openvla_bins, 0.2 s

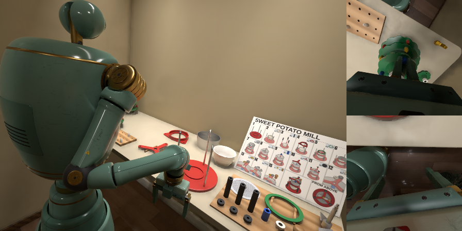R -15 334 611, -11 94 32, 90 23 -37, 110. L -470 -66 1131, -11 94 32, -89 -24 39, 12. Base. Camera 508, 11 -94 -32

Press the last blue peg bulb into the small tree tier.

128 128 128 128 128 128 255 128 126 127 128 128 128 1 128 128 128
